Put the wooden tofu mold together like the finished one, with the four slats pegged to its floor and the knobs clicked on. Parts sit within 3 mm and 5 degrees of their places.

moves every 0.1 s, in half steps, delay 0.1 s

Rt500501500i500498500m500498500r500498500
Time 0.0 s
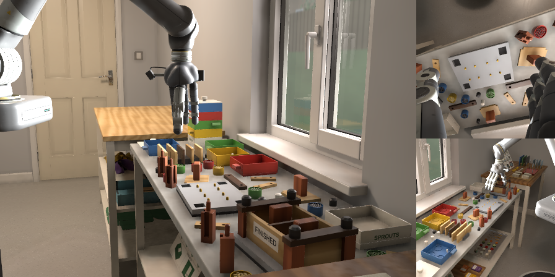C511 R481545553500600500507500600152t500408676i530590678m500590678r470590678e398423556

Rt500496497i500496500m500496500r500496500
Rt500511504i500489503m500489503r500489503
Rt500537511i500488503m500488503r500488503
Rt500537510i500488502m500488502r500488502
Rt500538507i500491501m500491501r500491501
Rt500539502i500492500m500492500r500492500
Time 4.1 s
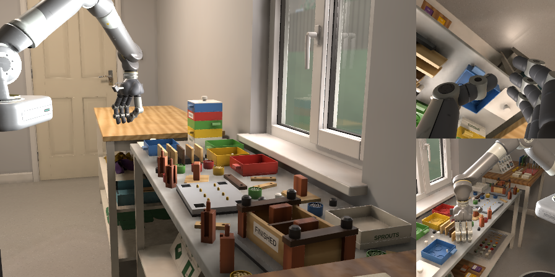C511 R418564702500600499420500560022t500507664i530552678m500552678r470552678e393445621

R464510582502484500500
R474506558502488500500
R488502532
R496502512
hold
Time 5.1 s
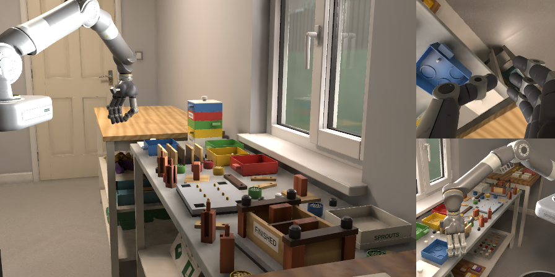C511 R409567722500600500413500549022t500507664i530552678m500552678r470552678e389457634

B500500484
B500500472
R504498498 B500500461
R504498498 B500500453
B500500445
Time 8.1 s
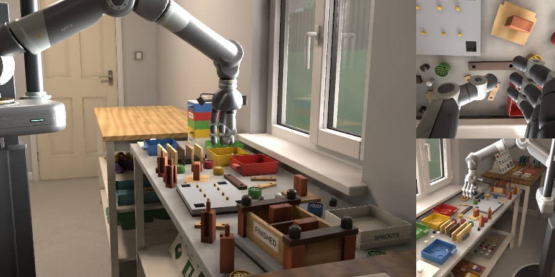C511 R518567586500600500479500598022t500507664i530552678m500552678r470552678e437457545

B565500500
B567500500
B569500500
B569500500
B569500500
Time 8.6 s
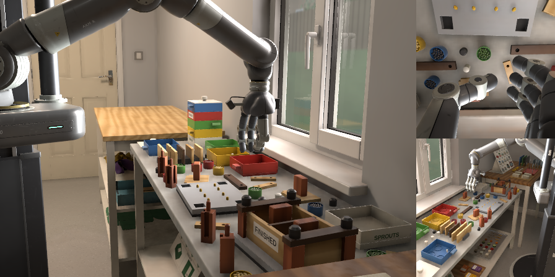C511 R540567557500600500478500598022t500507664i530552678m500552678r470552678e459457517

B567500500
B564500500
B560500500
B556500500
B550500500
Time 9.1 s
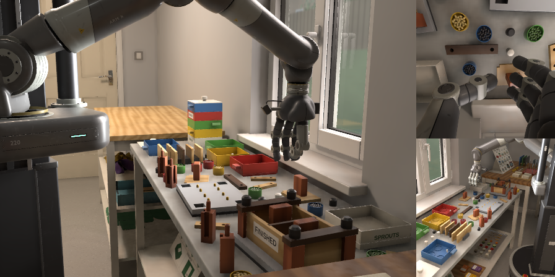C511 R562567529500600500478500598022t500507664i530552678m500552678r470552678e481457488

B543500500
B535500500
B528500499
B520500500
B511500500
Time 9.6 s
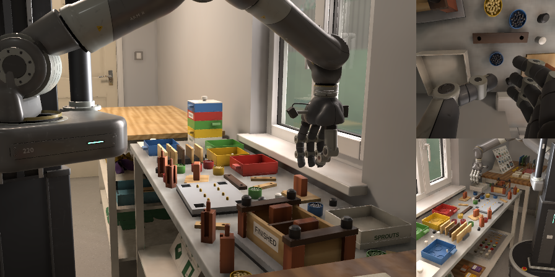C511 R574567512500600500479499598022t500507664i530552678m500552678r470552678e494457470

hold
hold
hold
hold
R494504520502496500500
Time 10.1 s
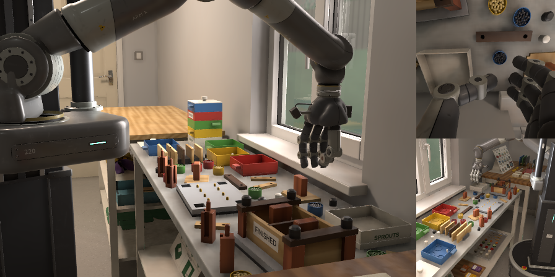C511 R575567511500600500479500598022t500507664i530552678m500552678r470552678e496457468

R488510546504492500500
R480518574504488502500
R474524592506484502500
R469528606508482502500
R467528612510482502500
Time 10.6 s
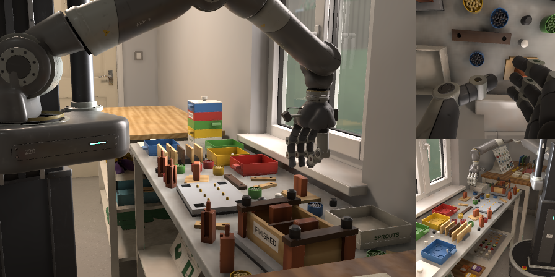C511 R570571529498600504468495595022t500507664i530552678m500552678r470552678e497461474

R465528614510482502500
R463526612508480502500
R461526610508480504500
R459530606510480504500
R466546592508484502500
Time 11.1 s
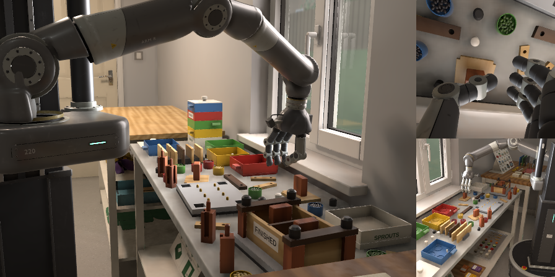C511 R560579560493599511452487587022t500507664i530552678m500552678r470552678e497473488

R474560572506488502500
R484558542
R496546514
R500524500
hold
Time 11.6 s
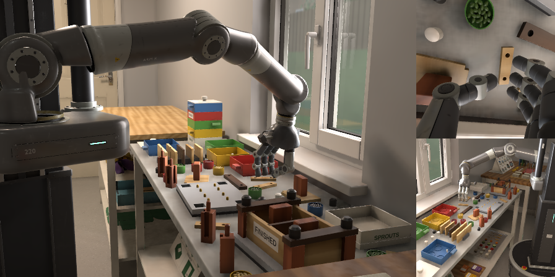C511 R555592573491599514446483582022t500507664i530552678m500552678r470552678e496488499

hold
R500498500
R498498502
R494492508500498500500
R490486516500496500500
R486496524500496500500
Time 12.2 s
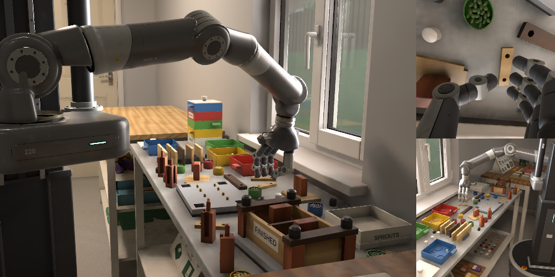C511 R555592574491599514445483582022t500507664i530552678m500552678r470552678e496488499

R484510524500496500500
R490510514
hold
hold
R500500500
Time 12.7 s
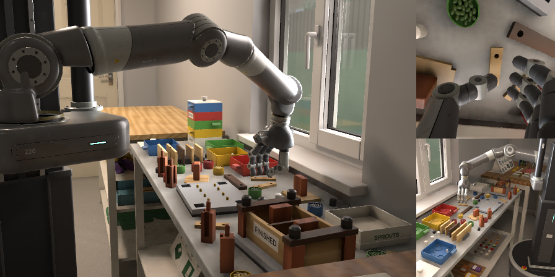C511 R552592578490599514443483581022t500507664i530552678m500552678r470552678e495489502

hold
R498502500
R498512500
R500522500
R500530500502498500500
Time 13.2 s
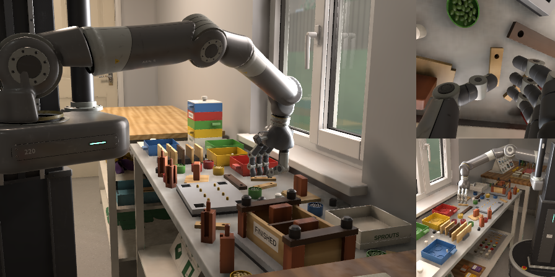C511 R552593578490599514443483581022t500507664i530552678m500552678r470552678e495490502

R502530498
R500526498500500500500
R500520500
hold
hold
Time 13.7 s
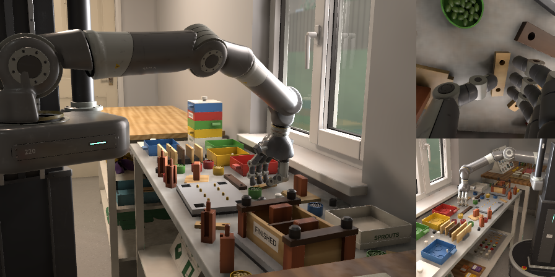C511 R552601579490598514443483580022t500507664i530552678m500552678r470552678e495495503

hold
R498500500
Ri500488500m500488500r500488500
hold
Ri500489500m500489500r500489500
Rt500499501i500489500m500489500r500489500
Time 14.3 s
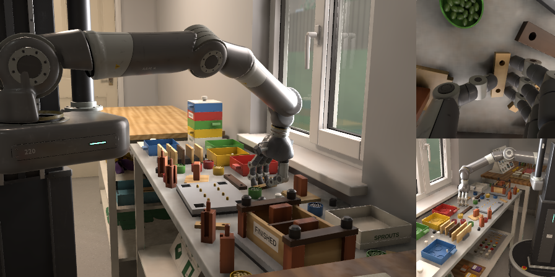C511 R552601579490598514443483580015t500507664i530545678m500545678r470545678e495495503

Rt500498503i500488499m500489499r500489499
Rt500497504i500488499m500489499r500489499
Rt500498504
Rt500499503i500492499m500492499
Rt500501502
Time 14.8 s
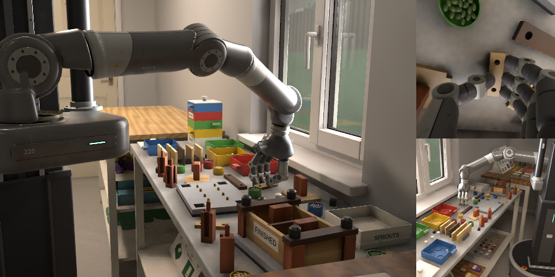C511 R552600579490598515443482580011t500503668i530537679m500537679r470537679e495495503

hold
hold
hold
R502502496
R500486496
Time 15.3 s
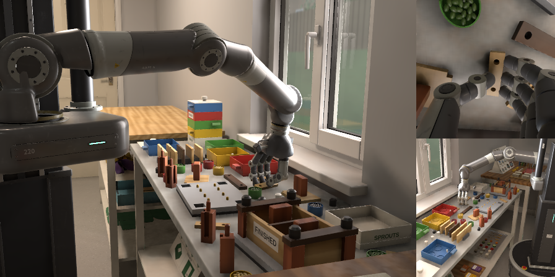C511 R552599579490598515443482580010t500504669i530537679m500537679r470537679e495495503

R494460496t500502499
R484436494500502500500t500504497
R468444478494508496500t500505496i500496500m500496500r500495500
R454470462488514494500i500495499m500494499r500494499
R442490452486516494500t500505495i500494499
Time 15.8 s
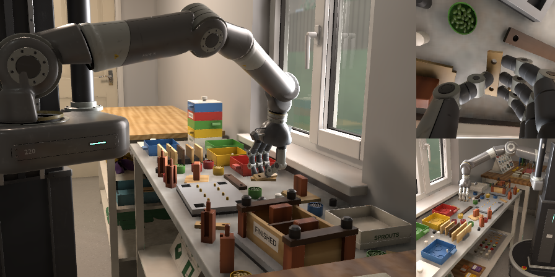C511 R549589576492599513445484582009t500501671i530533678m500533678r470533678e495481499

R436498448488516494500m500495499
R432500448488516494500
R430502448486516494500
R428502448484516494500
R428500446484516496500
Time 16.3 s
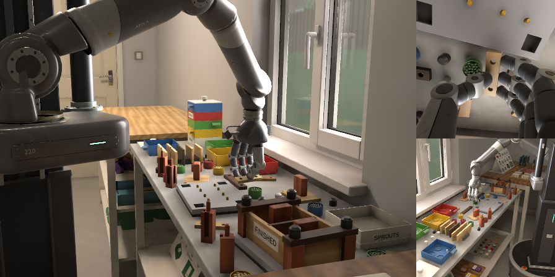C511 R531588562500600502458498591009t500499670i530531678m500532678r470532678e487459496

R424498448486516496500
R424498448486516496500
R430498452486514498500
R442498458488512498500
R458498470492510500500
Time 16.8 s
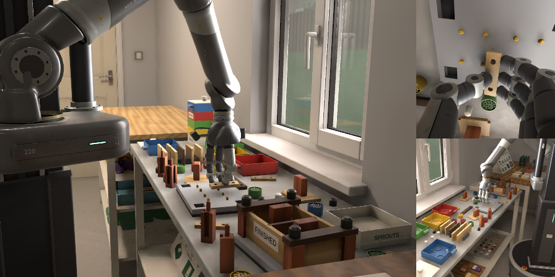C511 R511588548504599490472511595009t500499670i530531678m500531678r470532678e476445498

R472498480494506500500
R484498490
hold
hold
hold
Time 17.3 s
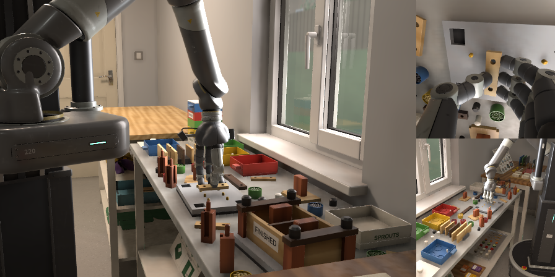C511 R505587543504599485477515596009t500499670i530531678m500531678r470532678e472442499

R502502498502500502500
R502504494504500502500
R502508492506500502500
R502508494506498502500
hold
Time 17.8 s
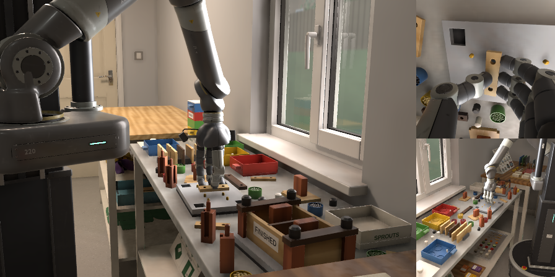C511 R505588542503599488477513596009t500499670i530531678m500531678r470532678e473442497

R500502498
hold
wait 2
R500500500
R500502500500502498500
R500506500
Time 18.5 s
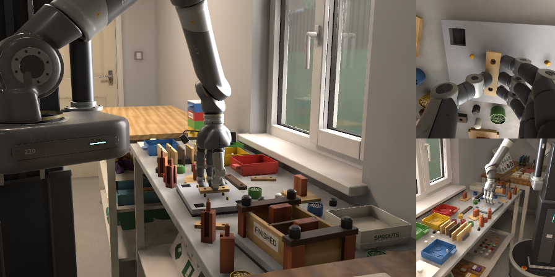C511 R505589541502599489476511596009t500499670i530531678m500531678r470532678e474442496

R500508500
R500508500
R500508500
R498510500
R498508500
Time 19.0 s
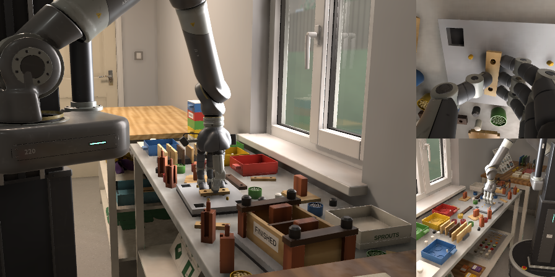C511 R505591541503599489477511597009t500499670i530531678m500531678r470532678e474444497

R500504500
R500500500
Rt500506495
Rt500505495
hold
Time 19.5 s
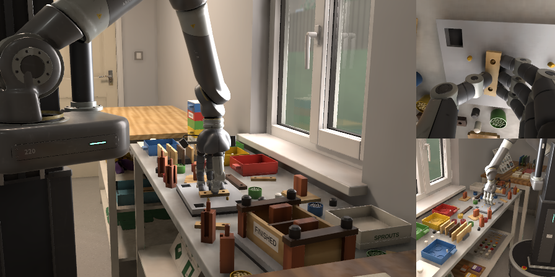C511 R505592541503599489477511597009t500499670i530531678m500531678r470531678e475444498

hold
Rt500505496
Rt500500501i500508500m500508500r500508500
Rt500500501i500510500m500510500r500510500
Ri500510500m500510500r500510500
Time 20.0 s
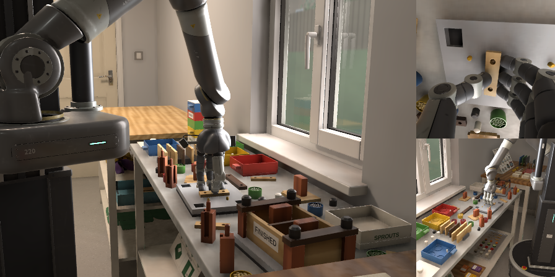C511 R505592541503599489477511597012t500498669i530534678m500534678r470534678e475444498

R500500500i500510500m500510500r500510500
Rt500500499
Ri500503500m500502500r500502500
hold
hold
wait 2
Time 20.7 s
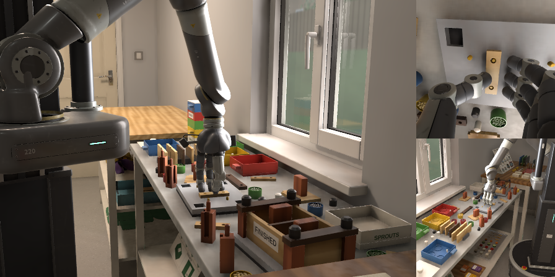C511 R505592541503599489477511597022t500498669i530543678m500543678r470543678e475444497

R500502494
R502500492
R502500492
R500496496i500491500m500494500r500494500
R498490500i500491501
R498486500i500492500m500496500
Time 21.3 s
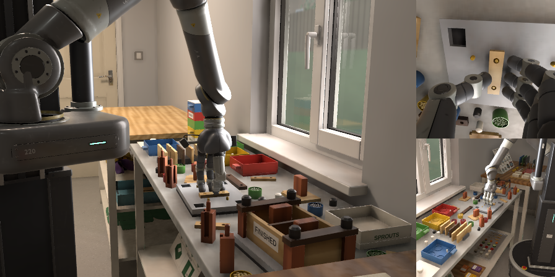C511 R506592540503599489477511597020t500498669i530542678m500542678r470542678e475443497

Ri500499500r500499500
Ri500502500
Ri500503500
R500492500m500501500
R500480500
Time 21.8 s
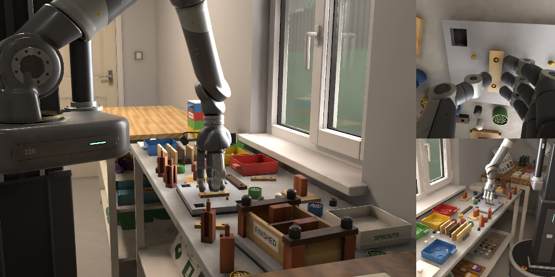C511 R505590540503599489477511597017t500498669i530537678m500538678r470538678e474442496

R500480500i500501500
hold
hold
Rt500500501i500507500m500506500r500507500
Rt500509495i500512501m500513501r500513501
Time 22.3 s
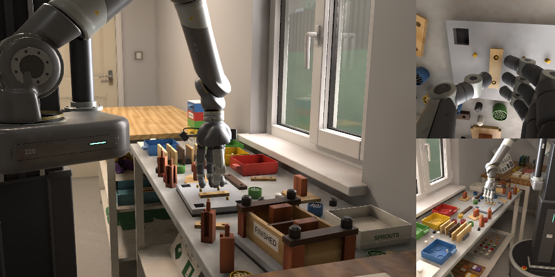C511 R505587540503599489477511597017t500498669i530538678m500539678r470538678e473441495

Ri500512500m500513500r500513500
Ri500509500
hold
Rm500501500
hold
hold
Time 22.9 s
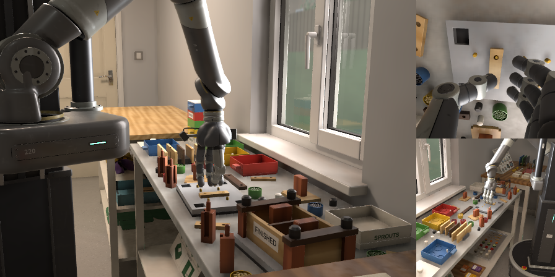C511 R505587540503599489477511597023t500507664i530552678m500553678r470552678e473441495

hold
R514496498502504500500
R532494496502508500500
R552490492502512500500
R568488492504516502500
R582486492504518502500
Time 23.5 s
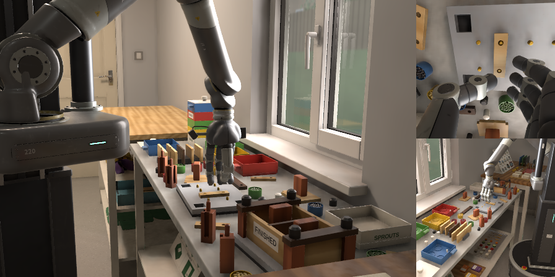C511 R514585539502600490484510598023t500507664i530552678m500553678r470552678e475442493

R590484490504520500500
R592484492504520500500
R592482492506520500500
R594482490506522498500
R594482492504522498500
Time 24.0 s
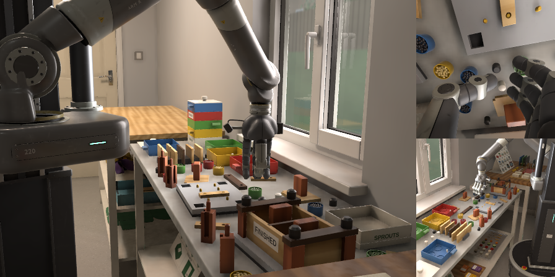C511 R536581537499600494501506600023t500507664i530552678m500553678r470552678e484449487

R594484492504520498500
R594484492506520498500
R590484490506518498500
R580486492504516498500
R558490496502514498500
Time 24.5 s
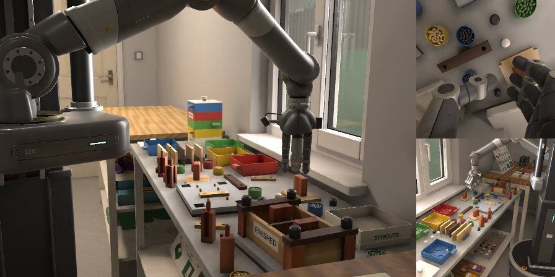C511 R564576535499600499522501598023t500507664i530552678m500552678r470552678e493460485

R538494498502508498500
R520496498502504498500
hold
R498500500500500500500
hold
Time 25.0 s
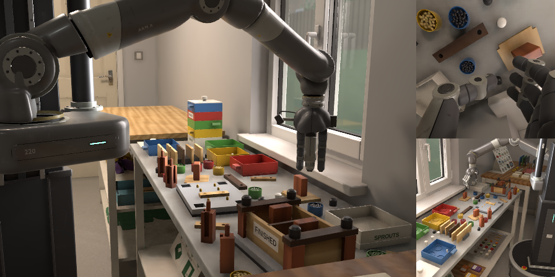C511 R572575535500600500528500596023t500507664i530552678m500552678r470552678e496466486

hold
B500500501
B500500509
B500500523
R498500504 B500500539
B500500553
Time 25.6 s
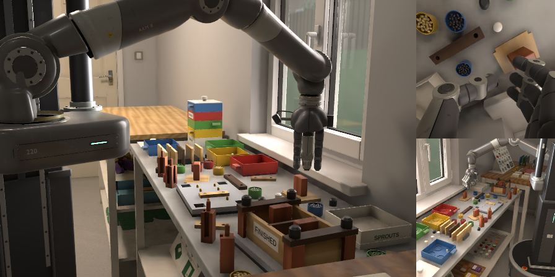C511 R569575539500600500524500597023t500507664i530552678m500552678r470552678e495466488

R498498504 B500500563
B500500567
B500500568
B500500565
B500500558
